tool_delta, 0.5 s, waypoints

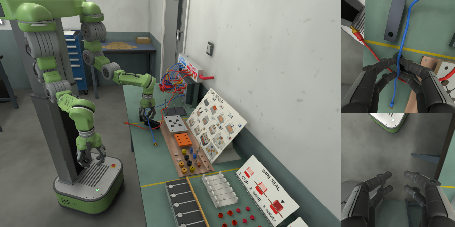R -294 633 605, 0 100 0, 94 0 35, 27, tips 18 -21 147, 18 21 146, -18 22 146, -18 -21 146. L -107 690 1059, -2 100 6, 90 0 43, 4, tips 18 9 147, 18 -11 147, -18 -10 147, -18 10 147. Base. Camera 756, 3 52 85, 100 -6 0

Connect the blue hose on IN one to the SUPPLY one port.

R500500500500500500499t500499500i500500500m500500500r500500500 L500500500500500500517t500509500i500493500m500491500r500508500 B500500500
